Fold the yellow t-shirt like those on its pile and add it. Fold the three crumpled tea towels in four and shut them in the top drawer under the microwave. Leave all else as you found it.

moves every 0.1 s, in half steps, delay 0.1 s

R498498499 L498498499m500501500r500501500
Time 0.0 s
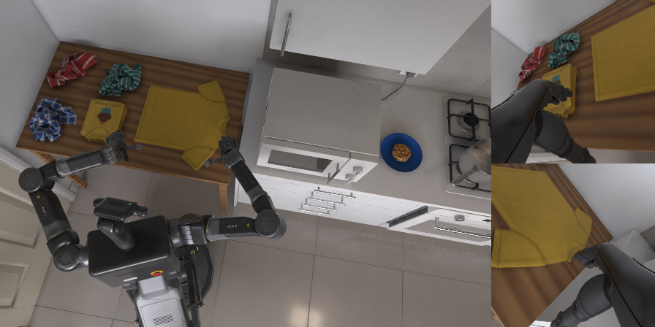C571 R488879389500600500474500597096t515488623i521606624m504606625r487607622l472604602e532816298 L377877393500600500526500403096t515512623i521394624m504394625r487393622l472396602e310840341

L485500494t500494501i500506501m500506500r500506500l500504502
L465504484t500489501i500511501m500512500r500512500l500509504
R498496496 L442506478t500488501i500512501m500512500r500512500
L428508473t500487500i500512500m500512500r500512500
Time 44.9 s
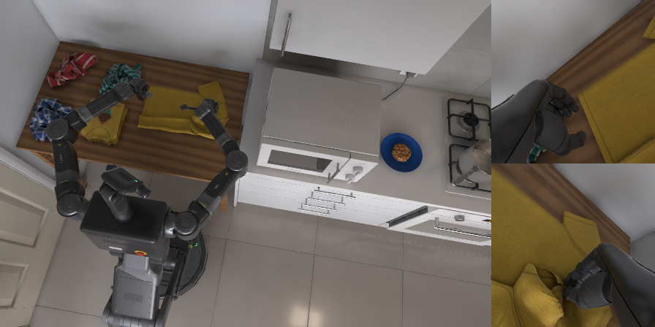C571 R464913458499600494514506599000t515536625i521550625m503547625r487547622l472549609e502856368 L387890468500600500485500401032t515477624i521430626m504430625r488429621l472428609e319850396

R501492498
R503486500t506536480i497475488
R506482502m500494497
R508484503
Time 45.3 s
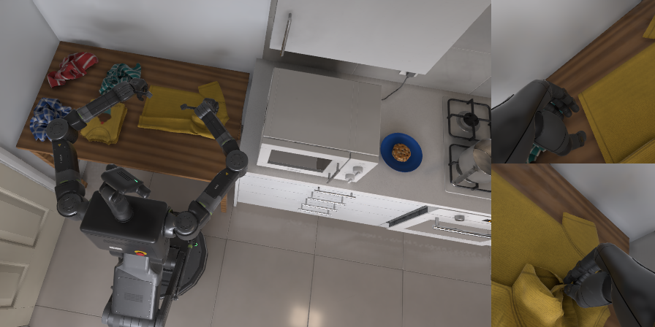C571 R464912458499600494514506599000t515541624i522552626m505543623r487547622l472549609e502856368 L387890468500600500485500401032t515477624i521430626m504430625r488429621l472428609e319850396

R509488504
R512494504
R515496506
R517498507
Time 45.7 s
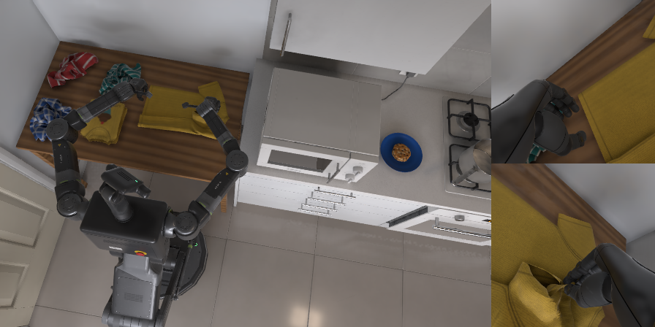C571 R466911459499600494514506599000t515541624i522552626m504542623r487547622l472549609e502855368 L387890468500600500485500401032t515477624i521430626m504430625r488429621l472428609e319850396

R517498507
R514498505
R509496501
hold
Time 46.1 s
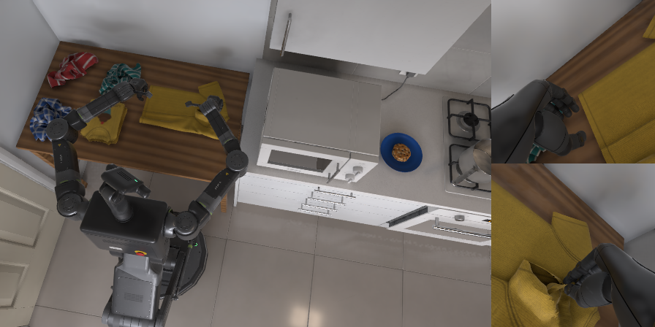C571 R470911461499600494514506599000t515541624i522552626m504542623r487547622l472549609e502855368 L387890468500600500485500401032t515477624i521430626m504430625r488429621l472428609e319850396

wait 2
Rt505535481
R498502499t504529485i497479490m501498498r500503500l500503501
R498506499t502510495i499495497m500512503r500508500l499510501
R498508496t500489500i499512499m499520503r499517500l500515501
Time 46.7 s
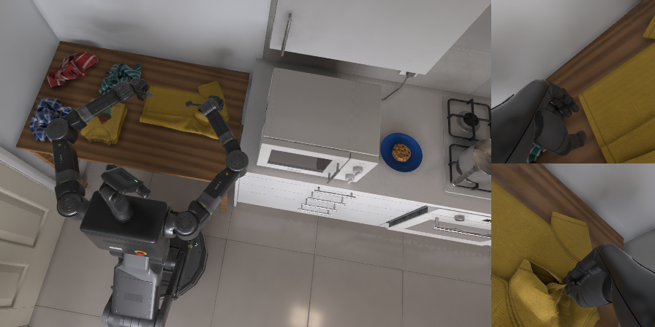C571 R470911461499600494514506599000t515541624i522552626m504543623r487548622l472550609e502855368 L387890468500600500485500401032t515477624i521430626m504430625r488429621l472428609e319850396

R498504496t500482501i499516499m499523502r500518500l500518500
R498502499503500500500t501480502i499517499m500518501l501512500
Rt500490501i500509500r501507500l501507499
R500498503503500500500i500502500l501503499
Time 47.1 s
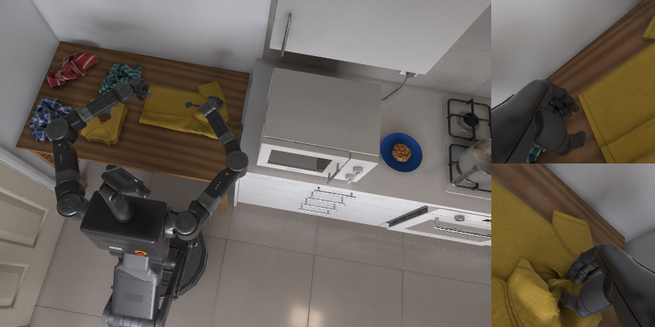C571 R469912461499600495514505599028t515525625i521569625m504567625r487567622l472569610e502856368 L387890468500600500485500401032t515477624i521430626m504430625r488429621l472428609e319850396

R501496506506500499500t500501500r500502500
R501496508
R502496511503500500500
R501496513503500500500
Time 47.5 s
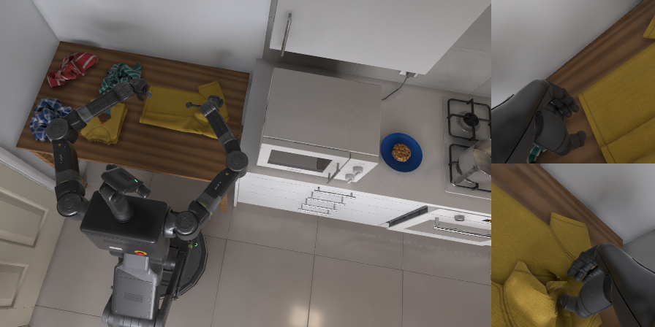C571 R470912463500600498514502599029t515525625i521569625m504569625r487569622l473571609e502857368 L387890468500600500485500401032t515477624i521430626m504430625r488429621l472428609e319850396

R499494514506500499500
R499484519
R498472523
R492462524
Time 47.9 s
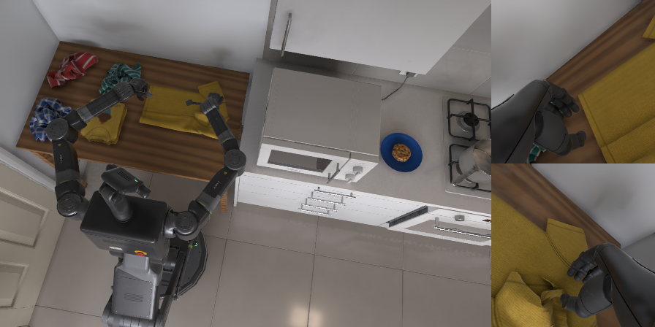C571 R470910467500600500514500599029t515525625i521569625m504569625r487569622l473571609e500857370 L387890468500600500485500401032t515477624i521430626m504430625r488429621l472428609e319850396

R491458523
R489454519e469476522
R491454516
R489454515
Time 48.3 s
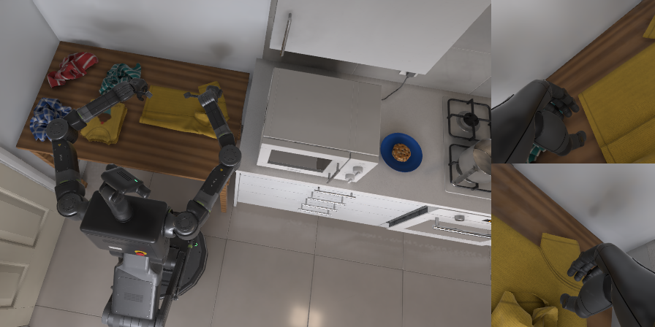C571 R468902472500600500514500599029t515525625i521569625m504569625r487570622l473571609e495853373 L387890468500600500485500401032t515477624i521430626m504430625r488429621l472428609e319850396

R489456512
R487456508
R488458506
R492472501
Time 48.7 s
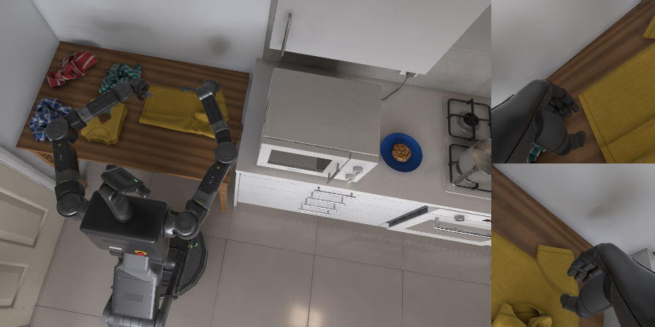C571 R466893474500600500514500599029t515525625i521569625m504569625r487570622l473571609e491849375 L387890468500600500485500401032t515477624i521430626m504430625r488429621l472428609e319850396

hold
hold
hold
R484500488503500500500 L503504492503500500500
R465502477506500499500 L507512488506500499500
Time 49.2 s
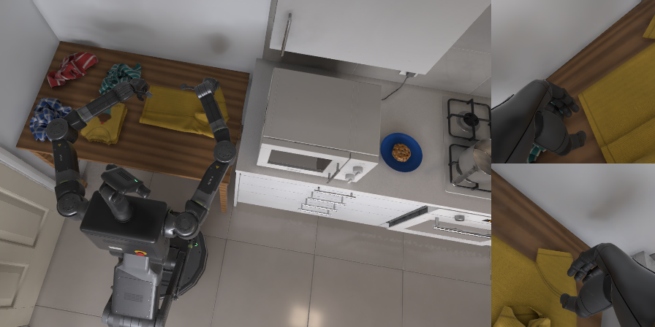C571 R465891475500600500514500599029t515525625i521569625m504569625r487570622l473571609e489847376 L387890468500600500485500401032t515477624i521430626m504430625r488429621l472428609e319850396

R451504469508500499500 L510520483508500499500
R448506467511500498500e515498493 L511520481511500498500
R443510466511500498500 L513522479511500498500
R442510465513500499500 L511524481514500498500
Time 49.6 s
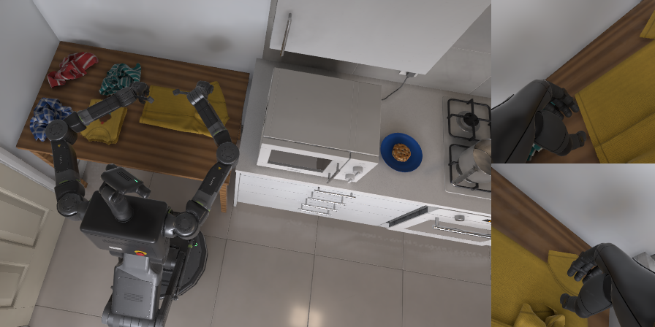C571 R456893470501600506514494599029t515525625i521569625m504569625r487570622l473571609e493848374 L389894466501600506486506401032t515477624i521430626m504430625r488429621l472428609e317852396

R443514463513500499500 L510528480514500498500
R447516464514500498500 L509528481514500498500e491516496
R454518469514500498500 L507526483514500498500
R463520473513500499500 L508524486514500498500
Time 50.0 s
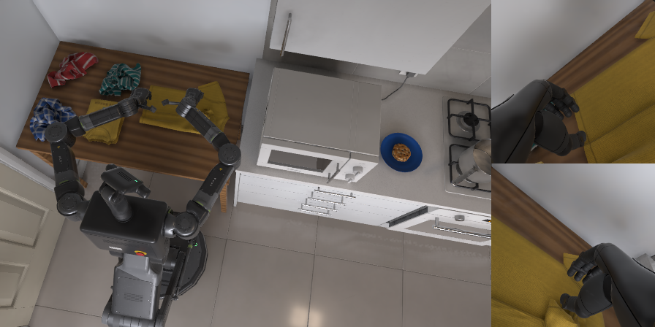C571 R445896463502599515514484598029t515525625i521569625m504569625r487570622l473571609e495849373 L391899462502599515486515402032t515477624i521430626m504430625r488429621l472428609e315856394

R475522477511500498500 L504524488511500498500
R483522480508500499500 L501522491508500499500
R489524482 L501520496
R492526484e497510500 L500520497
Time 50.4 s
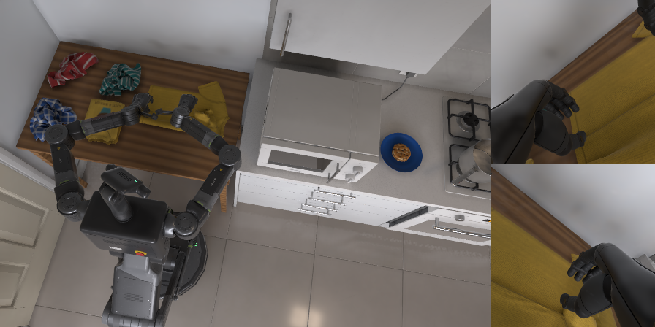C571 R439900459504597524514476596029t515525625i521569625m504569625r487570622l473571609e495852373 L392904461503597523486524404032t515477624i521430626m504430625r488429621l472428609e313860393

R494528488e496508502 L500518497
R494526491 L500516497
R494528491 L500516497
R498524493 L501510498
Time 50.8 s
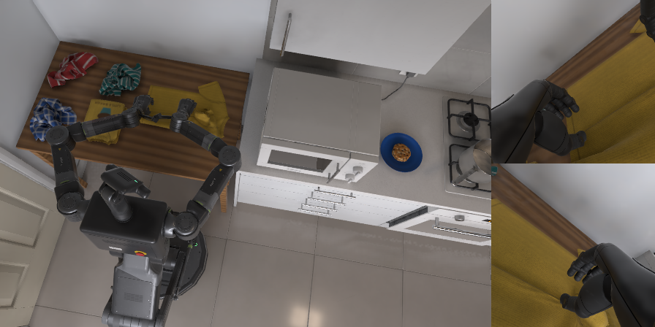C571 R437906457503597524514476596029t515525625i521569625m504569625r487570622l473571609e495855373 L392909460503597524486524404032t515477624i521430626m504430625r488429621l472428609e313862393

R499524494 L500508497
R500518497 L500506497
R500510497
L501500498
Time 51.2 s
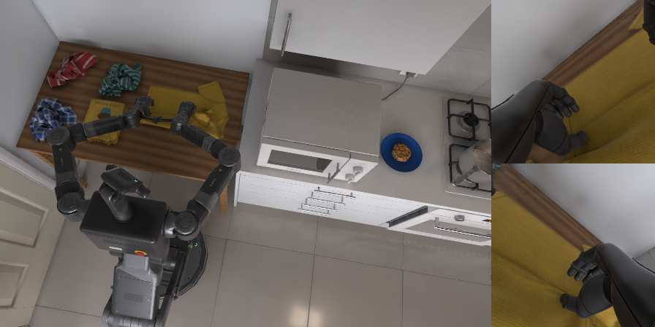C571 R437911456503597524514476596029t515525625i521569625m504569625r487570622l473571609e495858373 L392911460503597524486524404032t515477624i521430626m504430625r488429621l472428609e313864393

hold
R501498498
hold
R500498493 L499498494
R498498489 L499496492
R499498484t500499500 L498496486
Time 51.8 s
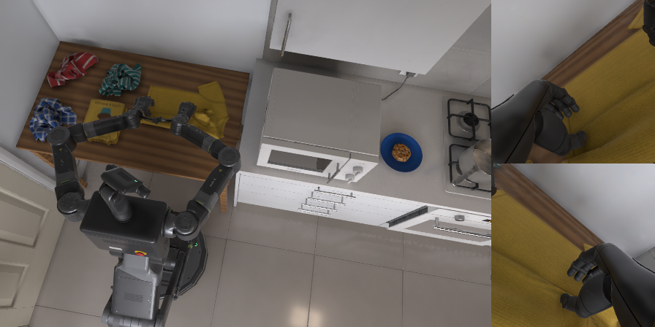C571 R437912456503597524514476596029t515525625i521569625m504569625r487570622l473571609e495858373 L392912460503597524486524404032t515477624i521430626m504430625r488429621l472428609e314864393

R499498482 L499496484
R497498480 L497498483
R497498480 L497498483
R497498480 L497498483
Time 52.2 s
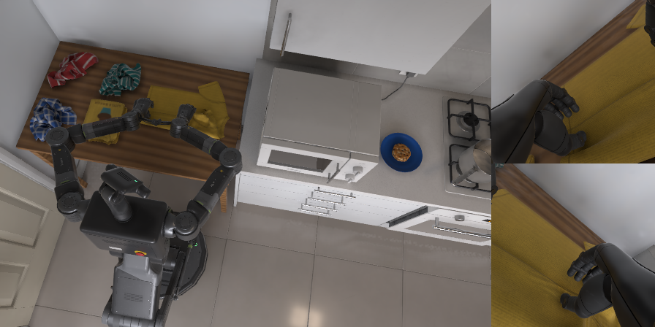C571 R436912453503597524514476596029t515525624i521569625m504569625r487570622l473571609e496858372 L391911458503597524486524404032t515477624i521430626m504430625r488429621l472428609e312864392

R497498480 L499498484e496494499
R499498482 L498498486
R501498486 L499498487
R499498492
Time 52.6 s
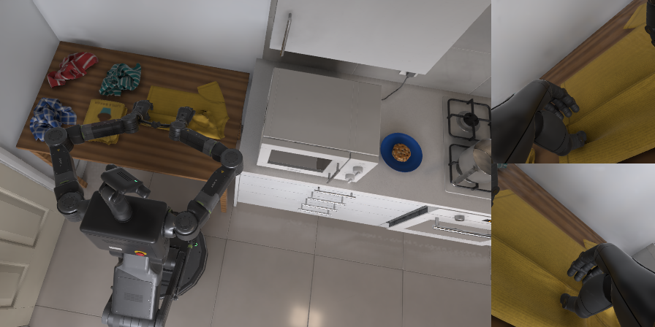C571 R436912449503597524514476596029t515525624i521569625m504569625r487570622l473571609e498859371 L391911455504597524486524404032t515477624i521430626m504430625r488429621l472428609e311864392

hold
hold
hold
R501494498t501499500 L500494497i500501500l500501500
R504472498497500500500e502478501 L498482499497500500500t500499500m500501500r500501500
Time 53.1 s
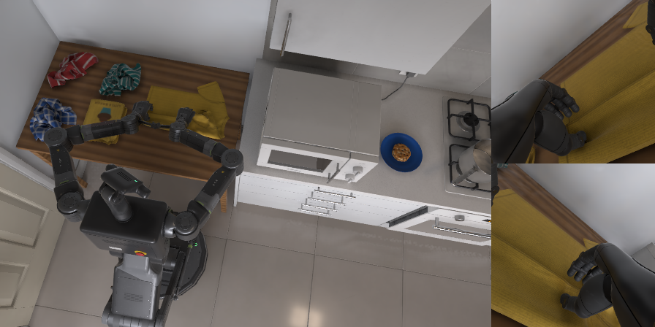C571 R436912448503597524514476596029t515525624i521569625m504569625r487570622l473571609e498859371 L391912454503597524486524404032t515477624i521430626m504430625r488429621l472428609e311864392

R509448501494500501500e506464499 L498468503494500501500
R515440503490500500500e507462498 L497460508492500501500
R520454507487500501500t499500500e504470498 L496464509489500502500
R528470516486500502500t499501500 L495472514486500502500
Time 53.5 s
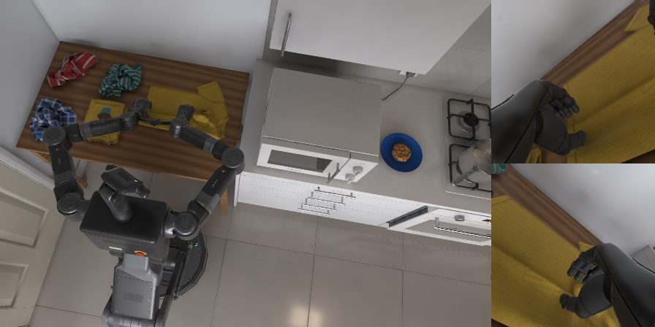C571 R437904448503598520514480597030t516524624i521569625m504569625r487570622l473571609e499853371 L390907455503598520486520403030t515476624i521431626m504431625r488430621l472428609e311861392

R537484524488500503500 L494478515486500502500
R546492539486500502500 L495482521486500502500
R551494549486500502500 L494482525486500502500
R557494561486500502500 L494484528486500502500
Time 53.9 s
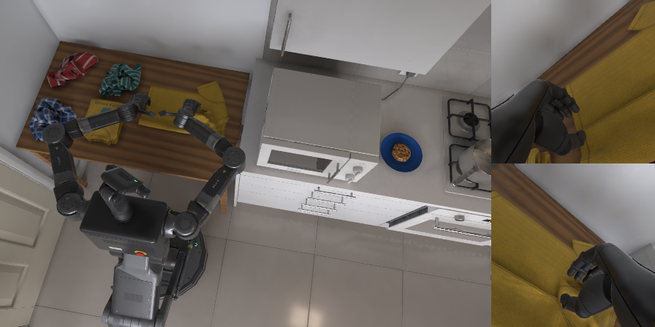C571 R444901453502599510514490598029t515525624i521569625m504569625r487570622l473571609e499850370 L389902458502599510486510402030t515476624i521431626m504431625r488430621l472428609e313857394

R563496570489500502500 L494486528489500502500
R563496576489500502500 L496490529489500502500
R563496576490500500500 L498492530489500502500
R555496567493500500500 L497494528492500501500
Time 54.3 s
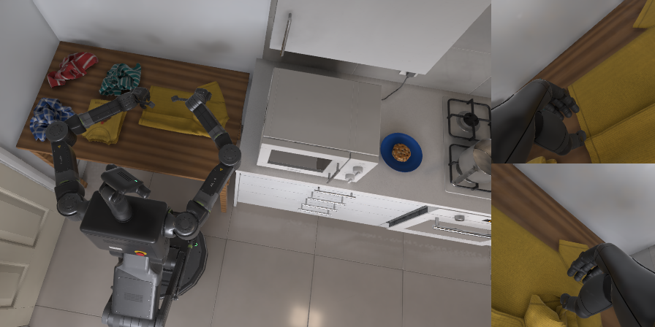C571 R457900467500600500514500599029t515525624i521569625m504569625r487570622l473571609e493851374 L388900464500600501485501401030t515476624i521431626m504431625r488430621l472428609e317855395

R544498555494500501500 L497496520494500501500
R533498536 L498496513496500502500
L499496504497500500500
R504498501
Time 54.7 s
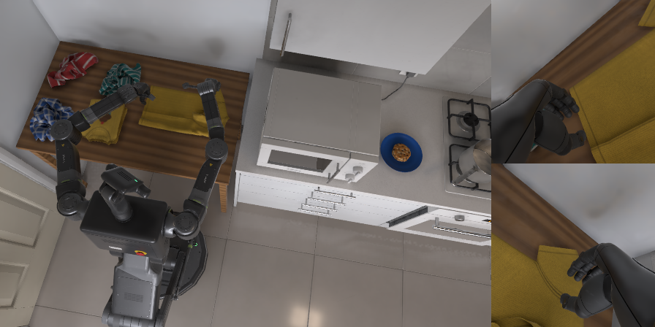C571 R466900479499600495514506599029t515525624i521569625m504569625r487570622l473571609e479851380 L388900469499600495485495401030t515476624i521431626m504431625r488430621l472428609e322854397

hold
hold
hold
hold
L500498497
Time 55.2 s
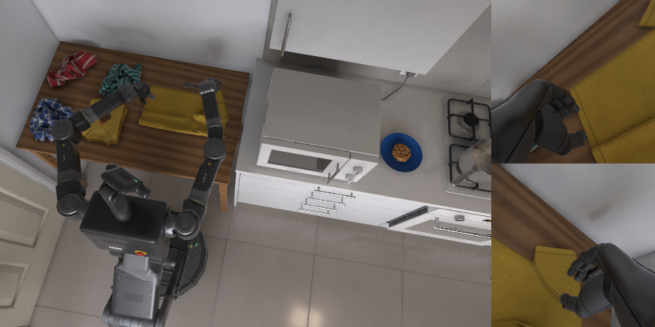C571 R467900480499600495514505599029t515525624i521569625m504569625r487570622l473571609e478852380 L388900469499600495485494401030t515476624i521431626m504431625r488430621l472428609e322854397

R499496494
hold
hold
hold
B503500500
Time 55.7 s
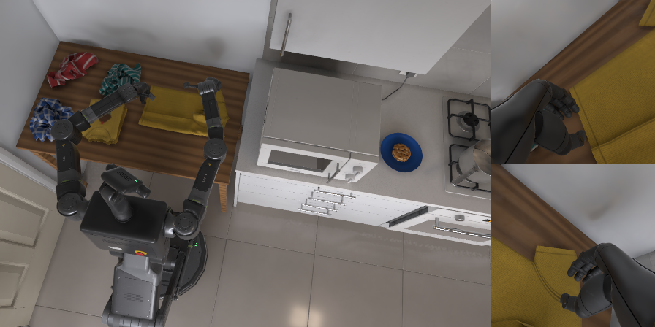C571 R467900480499600495514505599029t515525624i521569625m504569625r487570622l473571609e479852380 L388900469499600495485494401030t515476624i521431626m504431625r488430621l472428609e322854397

B513500500
R500498497 B526500500
B538500499
R502506504497500500500 B544500499
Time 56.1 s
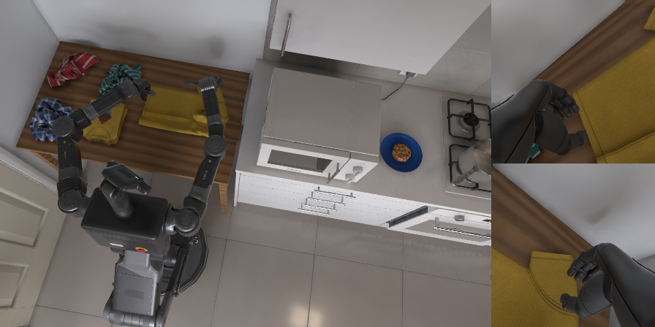C571 R468899485499600496514504599029t515525624i521569625m504569625r487570622l473571609e479852385 L388899475499600495486495401030t515476624i521431626m504431625r488430621l472428609e323854402

R502500501 B544500499
B538500500
B526500500
B512500500
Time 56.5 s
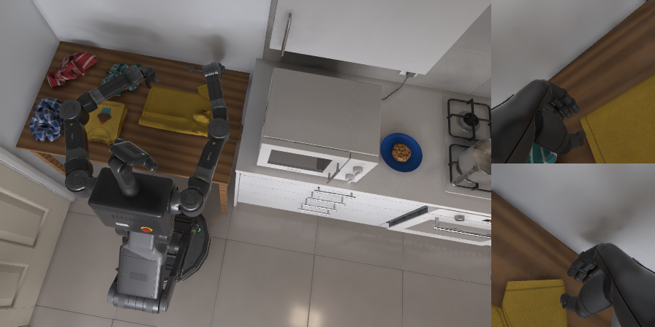C571 R471901504499600494514506599029t515525624i521569625m504569625r487570622l473571609e482852402 L392901493499600494485494401030t515476624i521431626m504431625r488430621l472428609e326854419

hold
hold
hold
hold
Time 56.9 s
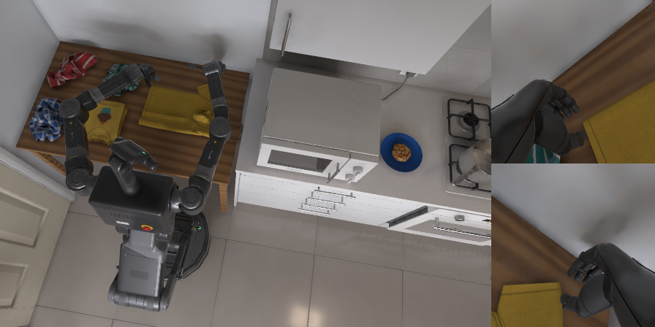C571 R471899504499600495514505599029t515525624i521569625m504569625r487570622l473571609e483851405 L392899493499600495485495401030t515476624i521431626m504431625r488430621l472428609e325854422

hold
hold
hold
hold
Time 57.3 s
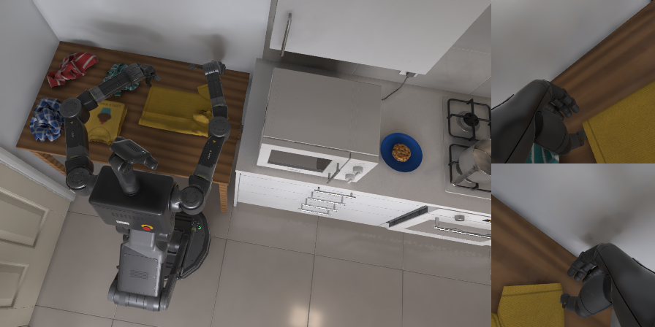C571 R471900505499600494514506599029t515525624i521569625m504569625r487570622l473571609e482852405 L392900494499600494485494401030t515476624i521431626m504431625r488430621l472428609e326854422

hold
hold
R500508497 L501508498
R498516499 L501516498
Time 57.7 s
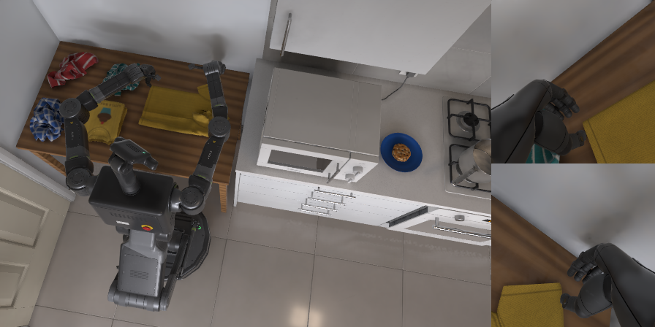C571 R471900505499600495514505599029t515525624i521569625m504569625r487570622l473571609e482851405 L392900494499600495485495401030t515476624i521431626m504431625r488430621l472428609e326854422

R500524500 L500524500
R500524500 L502526501
R498528499 L502530501
R498526499 L503528500
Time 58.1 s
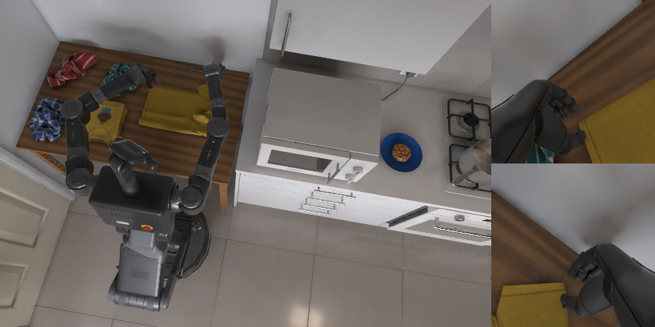C571 R471906505499600494514506599029t515525624i521569625m504569625r487570622l473571609e481854405 L392905494499600494485494401030t515476624i521431626m504431625r488430621l472428609e326856422

R501524498 L501524498
R502520497 L500522497
R501518496 L498518499
R498516496 L500516497
